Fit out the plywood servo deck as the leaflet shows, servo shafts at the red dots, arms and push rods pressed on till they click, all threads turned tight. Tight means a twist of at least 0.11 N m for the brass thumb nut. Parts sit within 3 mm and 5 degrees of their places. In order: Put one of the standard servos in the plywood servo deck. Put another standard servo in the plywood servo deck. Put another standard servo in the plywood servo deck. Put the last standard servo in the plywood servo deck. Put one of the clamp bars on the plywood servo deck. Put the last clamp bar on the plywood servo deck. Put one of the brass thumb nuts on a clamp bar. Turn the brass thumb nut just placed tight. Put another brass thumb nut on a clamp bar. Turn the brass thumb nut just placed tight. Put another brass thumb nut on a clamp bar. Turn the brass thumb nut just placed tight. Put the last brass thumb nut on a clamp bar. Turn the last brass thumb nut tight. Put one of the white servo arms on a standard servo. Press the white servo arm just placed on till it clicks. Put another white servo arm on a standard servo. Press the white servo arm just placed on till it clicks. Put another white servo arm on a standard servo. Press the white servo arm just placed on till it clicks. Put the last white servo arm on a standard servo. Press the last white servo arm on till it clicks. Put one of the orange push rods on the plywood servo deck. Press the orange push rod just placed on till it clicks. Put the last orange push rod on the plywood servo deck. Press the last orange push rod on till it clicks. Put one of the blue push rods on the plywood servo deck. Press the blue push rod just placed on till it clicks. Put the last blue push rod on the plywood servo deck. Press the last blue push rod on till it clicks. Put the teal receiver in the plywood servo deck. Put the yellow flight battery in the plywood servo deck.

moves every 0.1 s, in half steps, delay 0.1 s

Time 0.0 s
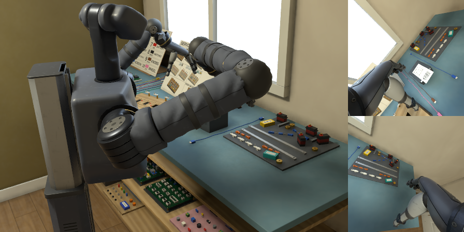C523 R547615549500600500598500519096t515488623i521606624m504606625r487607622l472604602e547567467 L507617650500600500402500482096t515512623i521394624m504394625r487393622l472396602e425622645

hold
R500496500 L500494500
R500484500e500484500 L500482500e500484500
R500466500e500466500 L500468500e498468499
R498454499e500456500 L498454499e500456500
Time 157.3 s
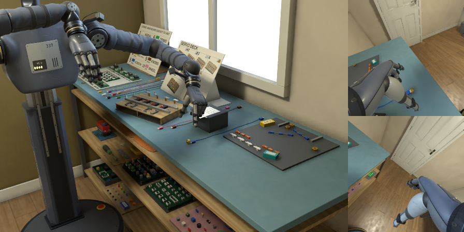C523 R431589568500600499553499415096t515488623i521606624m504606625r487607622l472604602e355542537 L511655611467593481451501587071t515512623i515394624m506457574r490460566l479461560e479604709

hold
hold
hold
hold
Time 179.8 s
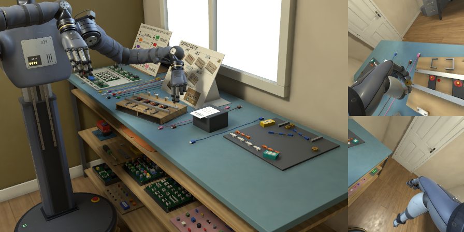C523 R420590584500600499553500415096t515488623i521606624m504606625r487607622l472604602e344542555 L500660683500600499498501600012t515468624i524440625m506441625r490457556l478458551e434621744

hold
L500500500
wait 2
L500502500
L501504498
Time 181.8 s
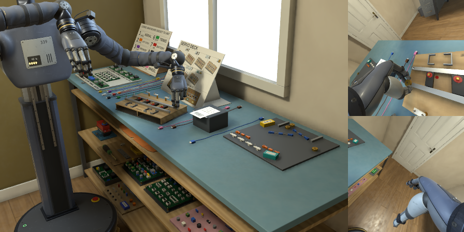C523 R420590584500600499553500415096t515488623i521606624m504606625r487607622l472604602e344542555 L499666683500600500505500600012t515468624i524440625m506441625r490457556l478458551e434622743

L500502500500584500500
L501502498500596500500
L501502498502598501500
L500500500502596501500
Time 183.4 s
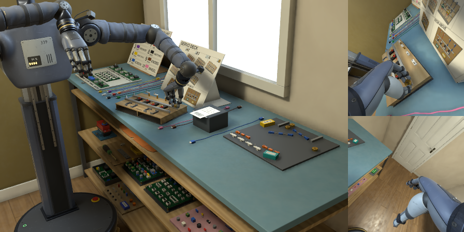C523 R420590584500600499553500415096t515488623i521606624m504606625r487607622l472604602e344542555 L500666683500600500569500427012t514468624i524440625m505441625r490457556l478458551e475590722

L501500498t501488496i498508497m500505498
L501498498500496500500t500496499i499503499m500502499
L501498498500484500500t500501500i500499500m500499500
L501500498500470500500t500502500i500498500m500498500
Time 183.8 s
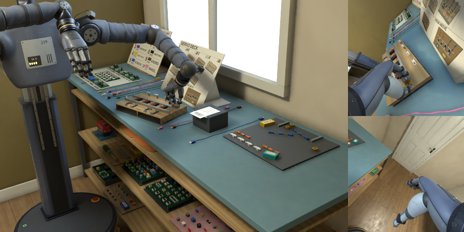C523 R420590584500600499553500415096t515488623i521606624m504606625r487607622l472604602e344542555 L500666683499600500570500429013t514468624i524440625m505440625r490457556l478458551e475590722

L500500500500440500500t500503500i500497500m500497500
L499500502500414500500t500504500i500496500m500497500e507448504
L498500499500408500500m500497500e518398490
L499498497500412500500
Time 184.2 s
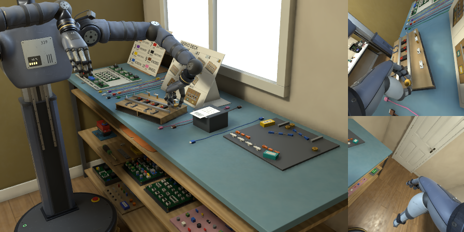C523 R421590584500600499553500415096t515488623i521606624m504606625r487607622l472604602e344542555 L500666683500600500595500470021t514472624i524435626m505436625r490457556l478458551e476586723

L501498498498410499500t501501500i500498500m500498500r500500503l500501501
L502498501498402499500m501498500r500502506l501502505
L502498504498404499500r500504505l500502504
L501498505500422500500r500502505l501501506
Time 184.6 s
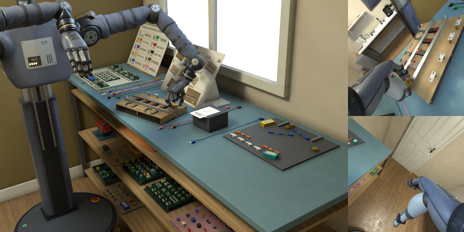C523 R420590584500600499553500415096t515488623i521606624m504606625r487607622l472604602e344543555 L500666682500600500593500538024t515473624i524433626m506434625r490458560l478460553e478564718

L500500504500440500500r500499503e487472513
L499500502498450499500r500499503l501500504
L499500502498452499500r500500502l500500502
L497500501500450500500
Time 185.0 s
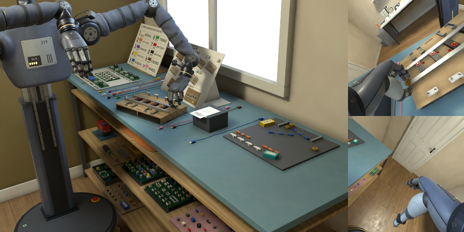C523 R421590584500600500553500415096t515488623i521606624m504606625r487607622l472604602e344542555 L500666683500600500567500574025t515473624i524433626m506433625r490459564l479461558e475558721

L497500501500450500500r500501501l500500501
L498500499500450500500
L500500500500448500500r500500501
L500500500500432500500t500500501
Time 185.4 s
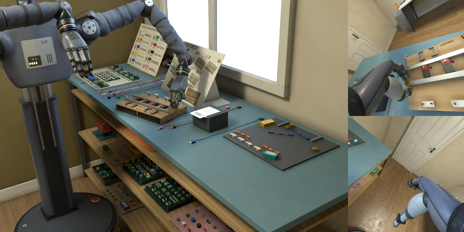C523 R420590584500600500553500415096t515488623i521606624m504606625r487607622l472604602e344542555 L500666683500600500535500594025t515473624i524433626m506433625r490460565l479461560e469558731

L499498502498410499500
L497498501499396497500
L495498501501392498500
L498498499500410500500
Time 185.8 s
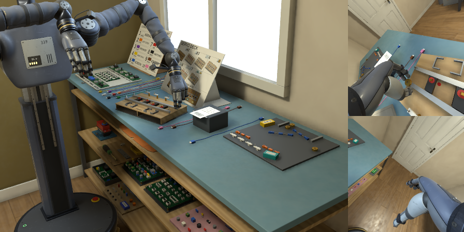C523 R420590584500600499553500415096t515488623i521606624m504606625r487607622l472604602e344542555 L500666683500600501468500595025t515473625i524433626m506433625r490460566l479461560e459558741

L501498498498434499500
L502500497501450498500
L500500500501454498500
L498500499500456500500
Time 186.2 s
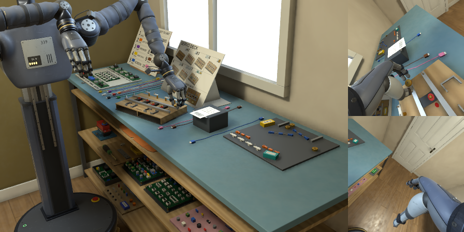C523 R421590584500600499553500415096t515488623i521606624m504606625r487607622l472604602e344542555 L500666683500600501427500569025t515473625i524433626m506433625r490460566l479461560e459552740

L500498500500462500500
L500500500500470500500e537470438
L500500500500474500500e537472431
L500500500500474500500e537474427
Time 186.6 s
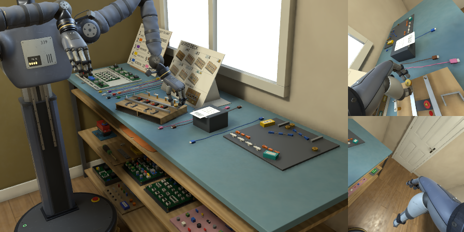C523 R420590584500600499553500415096t515488623i521606624m504606625r487607622l472604602e344542555 L499665683500600500412500547025t515473625i524433626m506433625r490460566l479461560e466546729

L500500500500474500500e537476415
L499500502500472500500e538476399
L499500502502472501500e537480377
L498500499502474501500e533486356
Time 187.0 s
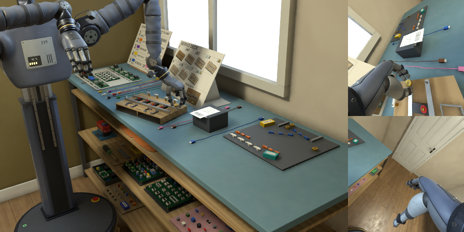C523 R420590584500600499553500415096t515488623i521606624m504606625r487607622l472604602e344542555 L500665683500600500404500528025t515473625i524433626m506433625r490460566l479461560e474541711

L498500499500474500500e528500327
L500502500500472500500e515520301
L497504498500478500500e502528347
L497504498
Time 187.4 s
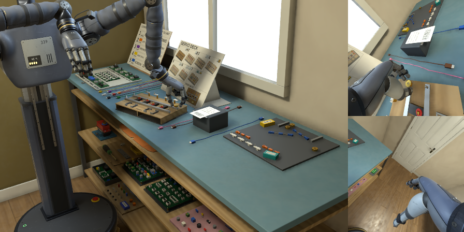C523 R421590584500600499553500415096t515488623i521606624m504606625r487607622l472604602e344542555 L500666682500600500400500510025t515473625i524433626m506433625r490460566l479461560e480540675

hold
hold
hold
hold
